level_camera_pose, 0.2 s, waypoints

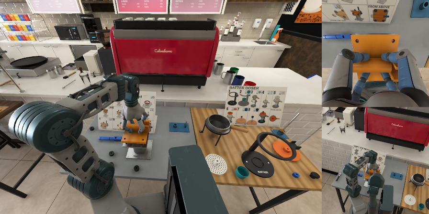R -133 507 447, 0 100 -1, 66 -1 -75, 52, tips 0 -35 156, 35 0 156, 0 35 156, -35 0 156. Base. Head -98 39. Camera 723, 0 64 77, 100 0 0
R467627362500600499566499425052t500500500i500500500m500500500r500500500 B500500500 E500500

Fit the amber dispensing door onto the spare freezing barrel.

R467629362500600499566499425037t500524489i463499481m499462479r539499479
